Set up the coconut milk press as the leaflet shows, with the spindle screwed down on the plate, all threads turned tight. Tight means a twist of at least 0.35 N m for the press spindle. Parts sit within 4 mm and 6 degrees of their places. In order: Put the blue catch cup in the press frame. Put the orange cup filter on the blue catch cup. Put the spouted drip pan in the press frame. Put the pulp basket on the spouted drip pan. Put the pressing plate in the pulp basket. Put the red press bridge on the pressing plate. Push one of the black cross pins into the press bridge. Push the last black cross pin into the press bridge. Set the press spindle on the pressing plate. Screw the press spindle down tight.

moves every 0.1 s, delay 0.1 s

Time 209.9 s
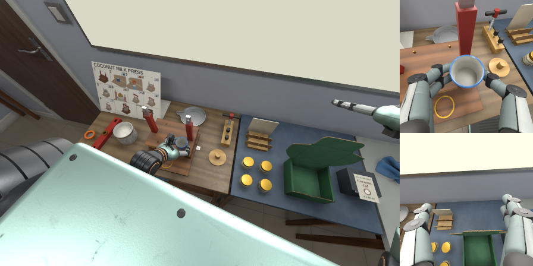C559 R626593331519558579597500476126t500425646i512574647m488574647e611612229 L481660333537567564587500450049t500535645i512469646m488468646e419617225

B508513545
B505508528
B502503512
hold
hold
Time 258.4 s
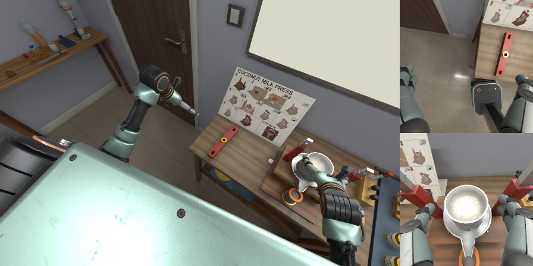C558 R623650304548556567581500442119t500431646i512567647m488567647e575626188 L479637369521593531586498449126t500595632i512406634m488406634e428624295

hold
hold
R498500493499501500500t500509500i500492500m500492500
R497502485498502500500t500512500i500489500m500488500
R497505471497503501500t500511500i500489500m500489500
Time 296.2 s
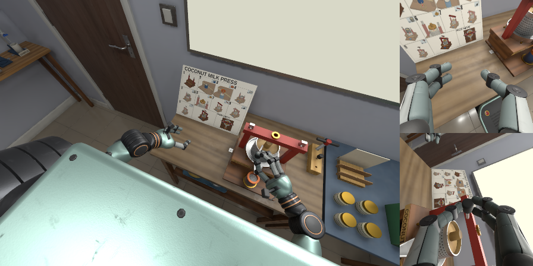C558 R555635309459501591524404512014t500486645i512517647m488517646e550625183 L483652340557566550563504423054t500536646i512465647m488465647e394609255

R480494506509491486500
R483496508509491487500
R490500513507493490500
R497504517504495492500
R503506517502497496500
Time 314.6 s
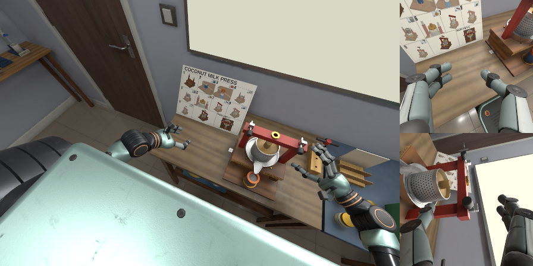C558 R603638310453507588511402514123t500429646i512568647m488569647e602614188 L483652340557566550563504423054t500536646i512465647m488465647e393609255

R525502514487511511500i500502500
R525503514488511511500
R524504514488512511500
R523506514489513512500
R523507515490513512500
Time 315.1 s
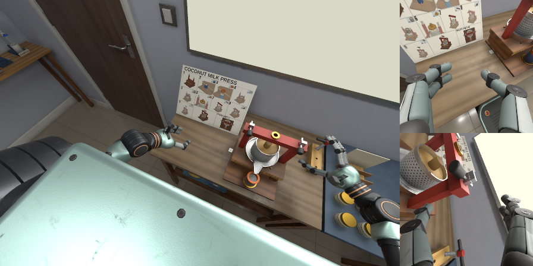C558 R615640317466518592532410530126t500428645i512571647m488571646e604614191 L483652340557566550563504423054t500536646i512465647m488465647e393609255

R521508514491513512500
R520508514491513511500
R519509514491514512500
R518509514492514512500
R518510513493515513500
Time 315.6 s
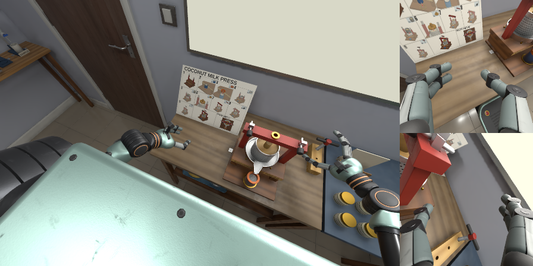C558 R627645325483529594557425533126t500427645i512571647m488571646e603617199 L483652340557566550563504423054t500536646i512465647m488465647e393609255

R518509511494515513500
R517508509495515513500
R516507508495514512500
R515506507496514512500
R515506506497515513500
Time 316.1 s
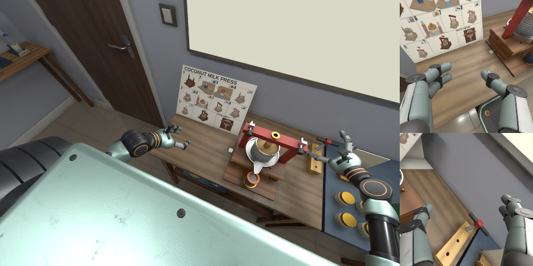C558 R637650332501538593581445522126t500427645i512571647m488571646e600621208 L483652340557566550563504423054t500536646i512465647m488465647e393609255

R515505504497515513500
R515504504497515513500
R514504503498515513500
R513504503498515512500
R513503502498515512500
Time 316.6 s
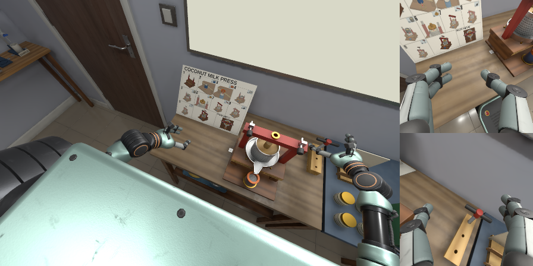C558 R645653334514544589593464503126t500427645i512571647m488571646e599622212 L483652340557566550563504423054t500536646i512465647m488465647e393609255

R513503502498515512500
R514503502499516513500
R513503501499515513500
R513502501499515513500
R513503501499515512500
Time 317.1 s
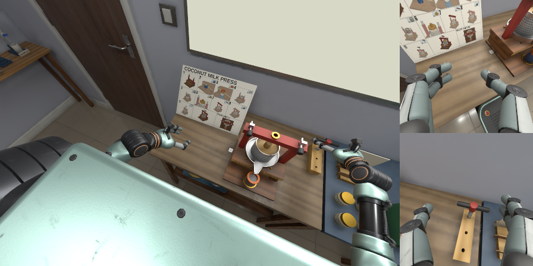C558 R652655335527551582596485478126t500427645i512571647m488571646e598623217 L483652340557566550563504423054t500536646i512465647m488465647e393609255

R512508504499513510500
R510512506499509508500
R507514507499505505500
R505513506
R502508503500501500500
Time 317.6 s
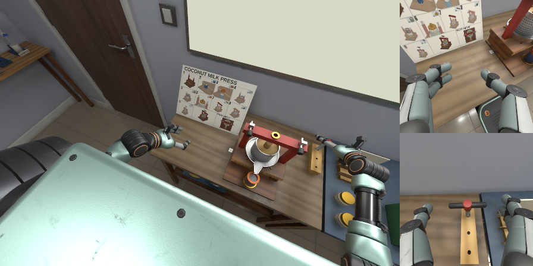C558 R658660338533557575592500460126t500427645i512571647m488571646e598622225 L483652340557566550563504423054t500536646i512465647m488465647e393609255

hold
hold
hold
R502511504t500506500i500496500m500495500
R505521510t500513500i500488500m500488500
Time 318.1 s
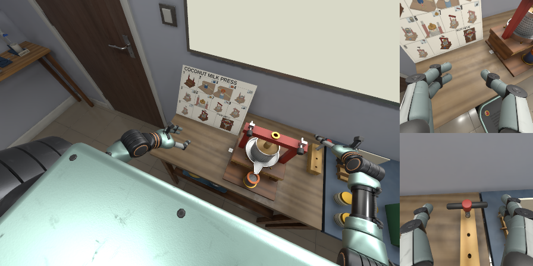C558 R659663339533557575591500459126t500427645i512571647m488571646e597622227 L483652340557566550563504423054t500536646i512465647m488465647e393609255

R505523511t500512500i500488500m500488500
R504517509t500509500i500489500m500488500
R502509504t500506500i500489500m500488500
Rt500504500i500489500m500488500
Rt500499500i500489500m500501500
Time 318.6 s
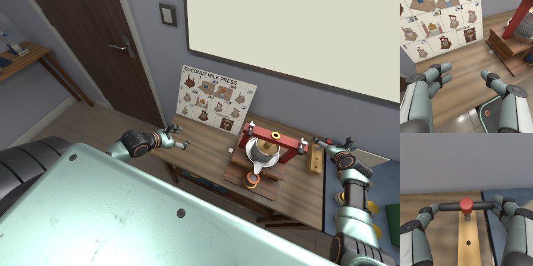C559 R661672343533557575591500459094t500442645i512554647m488553647e597621235 L483652340557566550563504423054t500536646i512465647m488465647e393609255

Rt500503502i500497501m500496501
R500499499t500515503i500493501m500490501
Rt500524502i500488501m500483500
Ri500486500
Rt500525499i500481499m500479499
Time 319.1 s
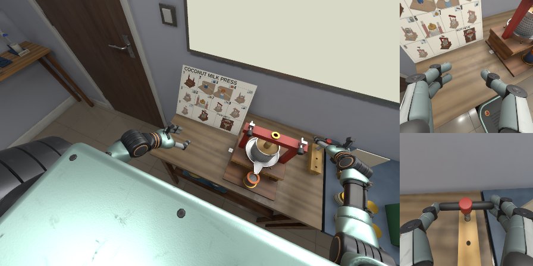C558 R661672343533557575591500459090t500444647i512551647m488551647e597621236 L483652340557566550563504423054t500536646i512465647m488465647e393609255

Rt500524498m500479498
hold
hold
R499495499
R499490499
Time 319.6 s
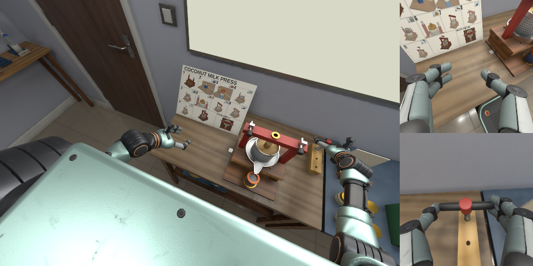C558 R661672343533557575591500459090t500443646i512550647m488550647e597621236 L483652340557566550563504423054t500536646i512465647m488465647e393609255

R500479500500500500500
R500471500
R500467499
R499470498
R499476499
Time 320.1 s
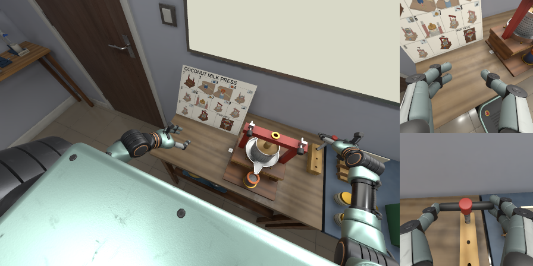C558 R661661343533558575591500459090t500443646i512550647m488550647e598621233 L483652340557566550563504423054t500536646i512465647m488465647e393609255

R499485499
R500492499
hold
hold
hold
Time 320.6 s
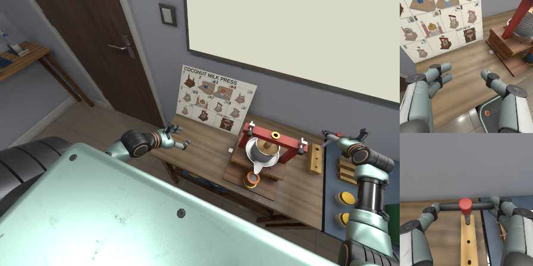C558 R661656343533558575591500459090t500443646i512550647m488550647e599620232 L483652340557566550563504423054t500536646i512465647m488465647e393609255

hold
R493493499500497500500
R487488499500494500500
R479481498501491500500
R473477497501488500500
R466471496501485500500
R461467496500483500500
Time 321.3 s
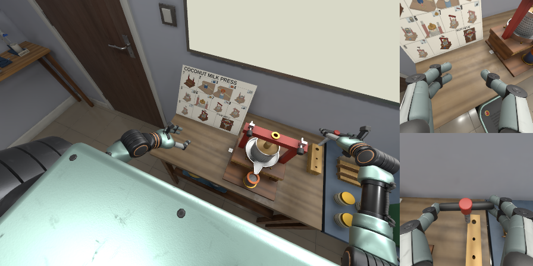C558 R651648343522557579596500473090t500443646i512550647m488550647e600621226 L483652340557566550563504423054t500536646i512465647m488465647e393609255

R458465497500482500500
R458465497501482500500
R458466496501482501500
R458465495500482501500
R458465495500483501500
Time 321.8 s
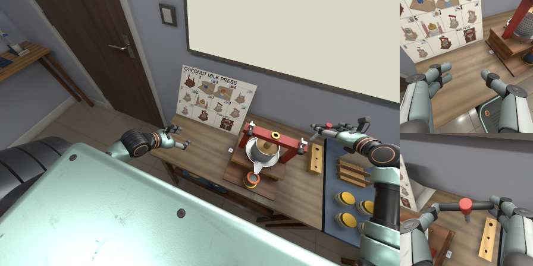C558 R632633341499557582600500500090t500443646i512550647m488550647e602620222 L483652340557566550563504423054t500536646i512465647m488465647e393609255

R458465495501484501500
R458467494501486501500
R457467493501487500500
R455467492501489500500
R456469491500491501500
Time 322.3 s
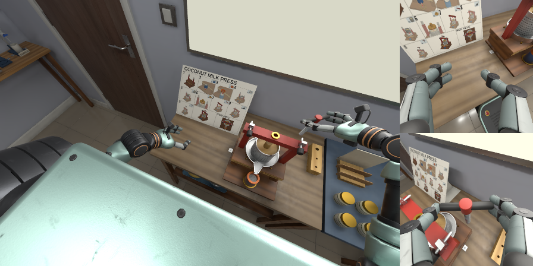C558 R609616339477556580596501527090t500443646i512550647m488550647e603619224 L483652340557566550563504423054t500536646i512465647m488465647e393609255

R455470489500492501500
R456471488500493500500
R459474488500495500500
R463478489
R472490491500498501500
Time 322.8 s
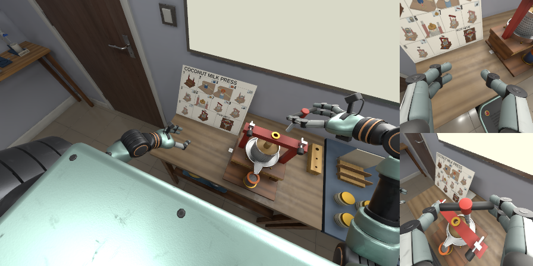C558 R587602333467556576592501539090t500443646i512550647m488550647e595623231 L483652340557566550563504423054t500536646i512465647m488465647e393609255

R481502494
R491510496
R497511497
R500508498
hold
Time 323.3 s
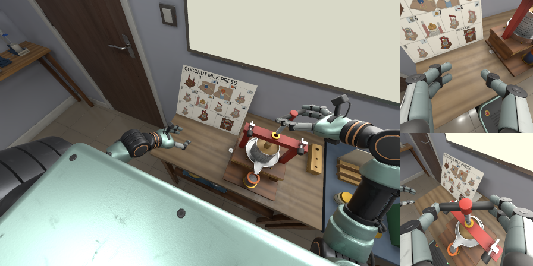C558 R579603331465556575591502541090t500443646i512550647m488550647e586627232 L483652340557566550563504423054t500536646i512465647m488465647e394609255

hold
hold
R500501499500499499500
R501504500
R501506499
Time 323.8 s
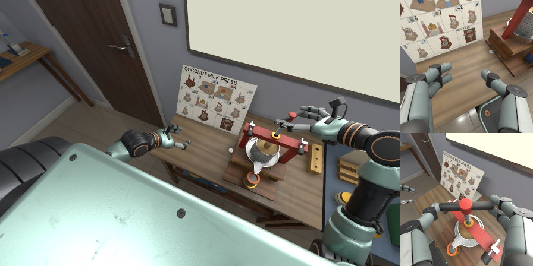C558 R579605331465556575591501541090t500443646i512550647m488550647e585627232 L483652340557566550563504423054t500536646i512465647m488465647e393609255

R500507499
R500510498
R500514499
R500516499
R500516499
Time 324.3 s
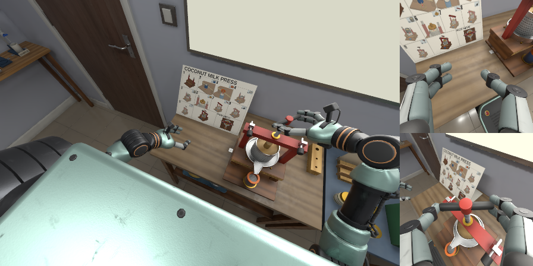C558 R579611331465556575591501541090t500443646i512550647m488550647e583628229 L483652340557566550563504423054t500536646i512465647m488465647e393609255

R500516498
R500516498
R500512498
R500505499
R500501499
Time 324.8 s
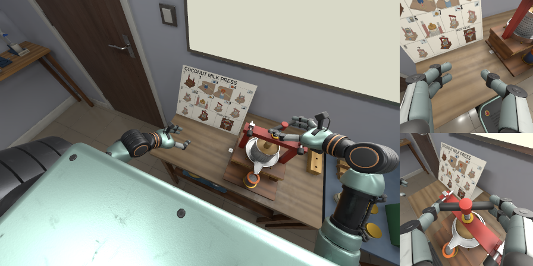C558 R579618331465556575591501541090t500443646i512550647m488550647e580630224 L483652340557566550563504423054t500536646i512465647m488465647e393609255

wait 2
Rt500512501i500491500m500490500
R500500499t500500501i500500501m500500501
Rt500499500i500501500m500501500
Rt500498500i500503500m500502500
Rt500497500i500503500m500503500
Rt500494500i500508500m500510500
R500499498499500499500t500491499i500515499m500516499
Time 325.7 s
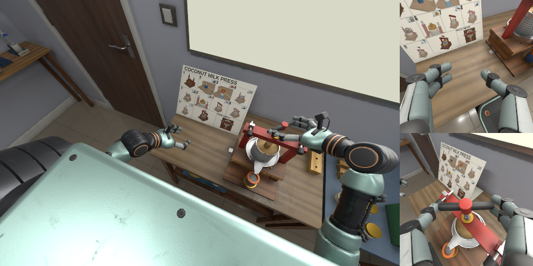C558 R579619331465556575591501541100t500438646i512555647m488555647e580630224 L483652340557566550563504423054t500536646i512465647m488465647e394609255

R501498497497500498500t500495499i500512499m500512499
R503497495494500497500t500498500i500506500m500505500
R504497494491500496500
R506497494488500494500i500499500
R507497494488500494500
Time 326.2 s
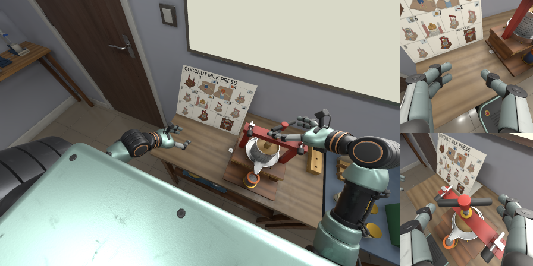C558 R580618330468565569591501541116t500433645i512567647m488566647e580629228 L483652340557566550563504423054t500536646i512465647m488465647e394609255

R511498496489500494500
R513498498492500496500
R513498501495500498500
R511499503
R501500508
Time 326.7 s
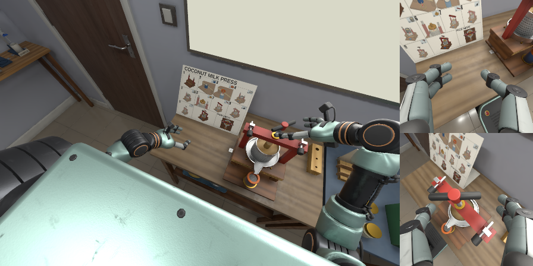C558 R586618329473577559591500541116t500433645i512565647m488566647e583626238 L483652340557566550563504423054t500536646i512465647m488465647e394609255

R491500515
R489500526
R494500536
R508501538t500501500
R522502531
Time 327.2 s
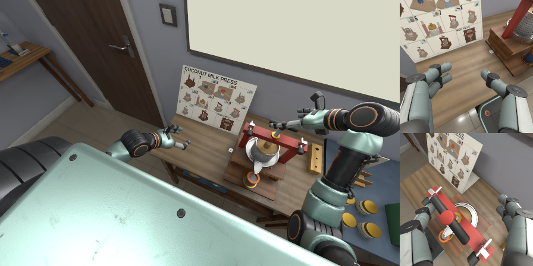C558 R584619342473577558591500542116t500432645i512566647m488566647e576624249 L483652340557566550563504423054t500536646i512465647m488465647e394609255

R536502518
R541501503t500503501
R538501485t500504502
R531501471t500505502
R517501462t500505502
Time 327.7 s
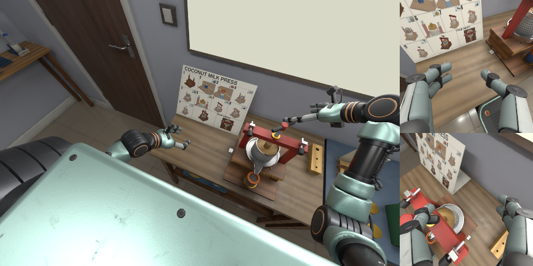C559 R601619345473577559591501541117t500431645i512566647m488566647e590618251 L483652340557566550563504423054t500536646i512465647m488465647e394609255

R502500457t500505501
R483499461
R470499469t500501500
R461498485t500498499
R459498502t500495499
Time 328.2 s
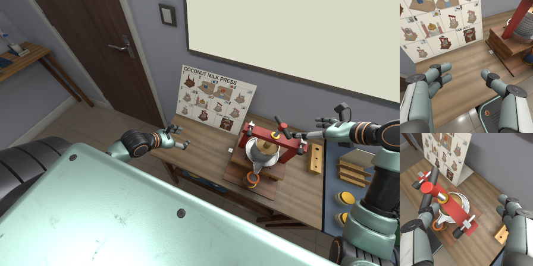C558 R596619329474577559591500541108t500440647i512566647m488566647e595622234 L483652340557566550563504423054t500536646i512465647m488465647e393609255

R464499519500500500500t500493498
R474499531t500492498
R489500539t500493498
R506501539t500495499
R523502531
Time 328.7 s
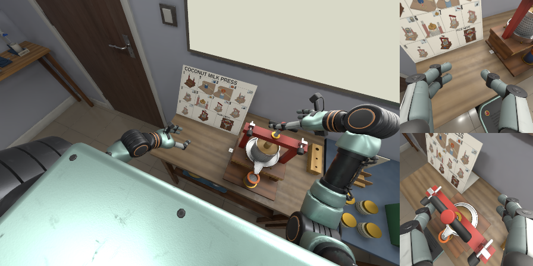C558 R584620341474577558591500541117t500431644i512566647m488566647e576625248 L483652340557566550563504423054t500536646i512465647m488465647e394609255

R535501519
R540501502t500503501
R540501487t500505502
R531501472t500507502
R520501462t500507503
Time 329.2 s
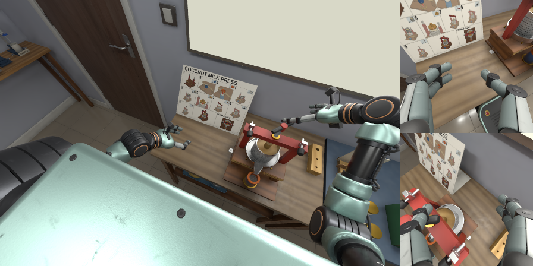C559 R601620345474577559592500540120t500429644i512566647m488566647e589619250 L483652340557566550563504423054t500536646i512465647m488465647e394609255

R501500458t500506502
R485499460t500504501
R470499471
R461499484t500499499
R459498502t500496499
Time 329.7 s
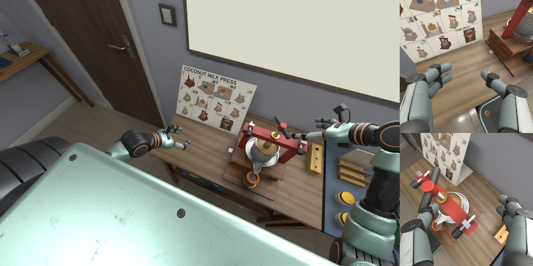C558 R596620329475576559592500540109t500439647i512566647m488566647e595622233 L483652340557566550563504423054t500536646i512465647m488465647e393609255

R462498518t500494499
R474499531t500492498
R487500539t500493498
R507501538t500495499
R522501532
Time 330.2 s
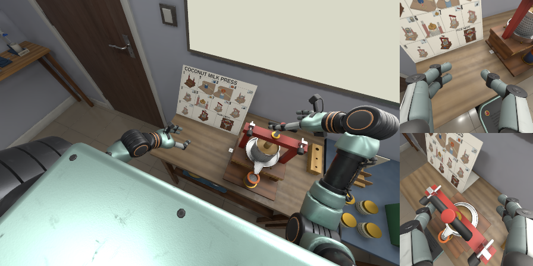C558 R585621343474577558591500541118t500430645i512566647m488566647e576624250 L483652340557566550563504423054t500536646i512465647m488465647e394609255

R535502518
R540501504t500503501
R539501487t500506501
R532501473t500507502
R519501461t500507502
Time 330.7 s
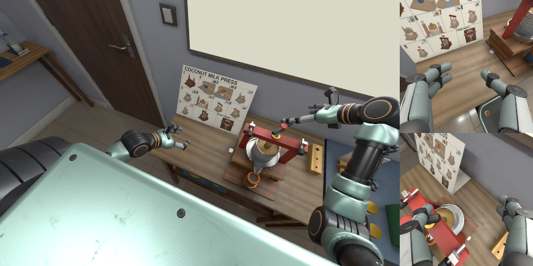C559 R600621345474577559592500540119t500429644i512566647m488566647e589619250 L483652340557566550563504423054t500536646i512465647m488465647e394609255

R504501457t500506502
R486500461
R471499469t500501500
R461498485
R459498501t500496499
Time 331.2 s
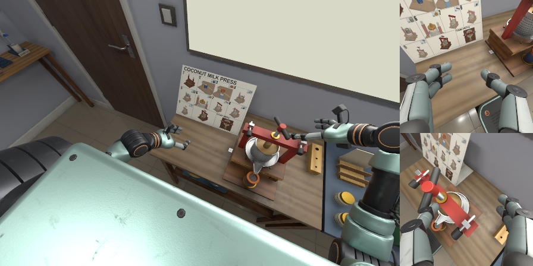C558 R594621329475577559592499540109t500440647i512566647m488566647e591624233 L483652340557566550563504423054t500536646i512465647m488465647e393609255

R464498518t500494498
R473499530t500493498
R488500538t500493498
R504501539t500495499
R522501532
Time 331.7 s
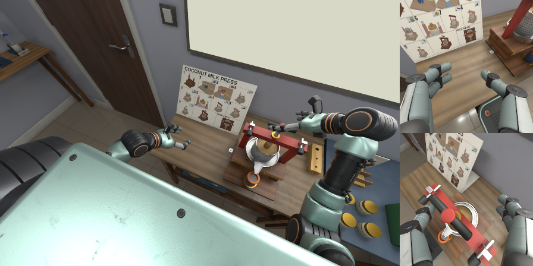C558 R584622341474577559591500541117t500431645i512566647m488566647e575626247 L483652340557566550563504423054t500536646i512465647m488465647e394609255

R534501520
R540501504t500503501
R539501488t500505502
R532501473t500507502
R521501462t500507502
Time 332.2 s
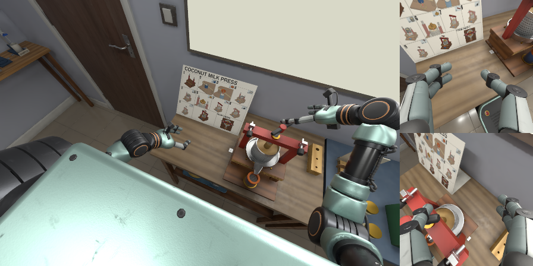C559 R600622346474577559591500540120t500429644i512566647m488566647e588620250 L483652340557566550563504423054t500536646i512465647m488465647e394609255

R503500458t500506502
R487499459
R471499470
R463499482
R464498496t500497499
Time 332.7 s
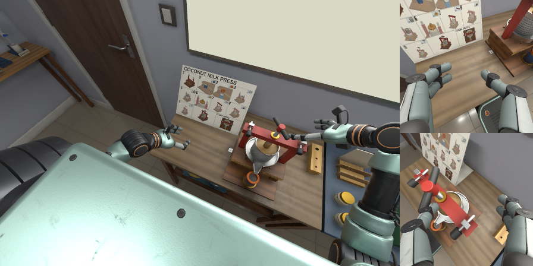C558 R596622329474576559592500540110t500439647i512566647m488566647e595623233 L483652340557566550563504423054t500536646i512465647m488465647e393609255

R471498504t500495498
R480499509t500493498
R486499510t500491498
R490498508t500488498
Rt500487497
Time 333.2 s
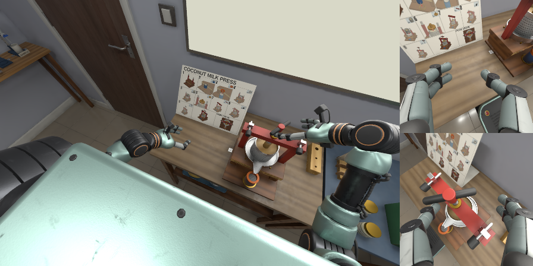C558 R586623331474577558591499542107t500441647i512566647m488566647e580627238 L483652340557566550563504423054t500536646i512465647m488465647e392609256

Rt500486497
Rt500485496
R494497503t500484496
R498496500t500484495
R501495496t500484495
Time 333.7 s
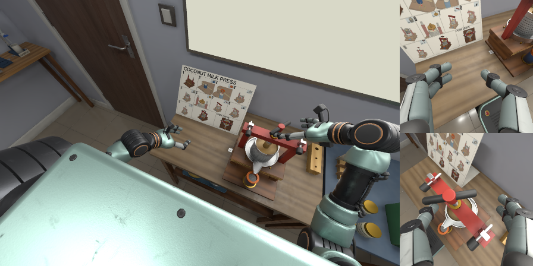C558 R586623331474577558591499542112t500437646i512566647m488566647e579627239 L483652340557566550563504423054t500536646i512465647m488465647e392609255

R504489494t500487496
R506483492t500494498
R510479487t500503501
R512479481t500509503
R515483473t500510503
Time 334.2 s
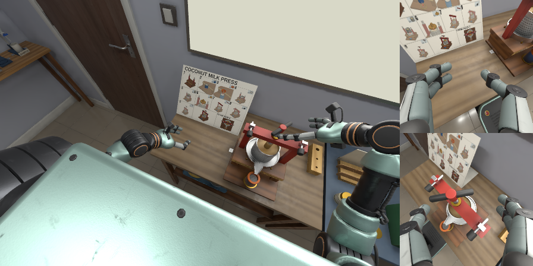C558 R590616326474577559591499541124t500425643i512566647m488566647e589625236 L483652340557566550563504423054t500536646i512465647m488465647e394609255

R516489468
R513494472
R508496481
R503497491
hold
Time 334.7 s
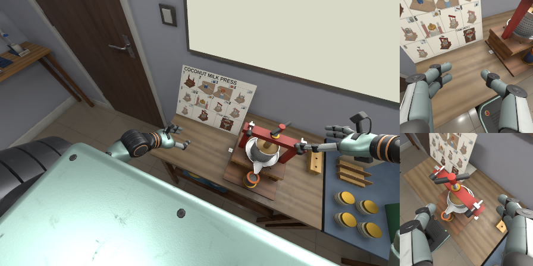C558 R596612315474577559591500540115t500433645i512566647m488566647e609615218 L483652340557566550563504423054t500536646i512465647m488465647e393609256

hold
R500500500
hold
R500499498
hold
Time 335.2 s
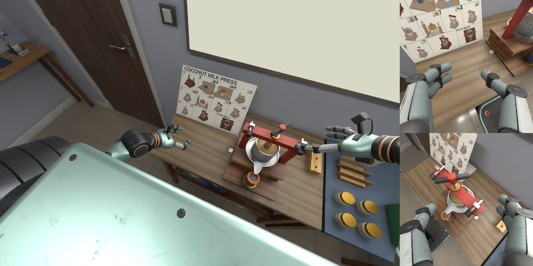C558 R596612315474577559591500541115t500433645i512566647m488566647e611614216 L483652340557566550563504423054t500536646i512465647m488465647e393609255

hold
hold
hold
hold
hold
hold
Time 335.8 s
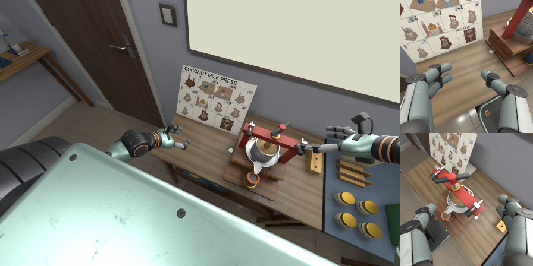C558 R596612315474577559591500541115t500433645i512566647m488566647e611614216 L483652340557566550563504423054t500536646i512465647m488465647e393609255

hold
hold
hold
hold
hold
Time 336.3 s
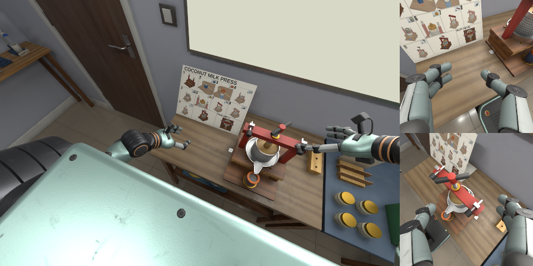C558 R596612315474577559591500541115t500433645i512566647m488566647e611614216 L483652340557566550563504423054t500536646i512465647m488465647e393609255

done
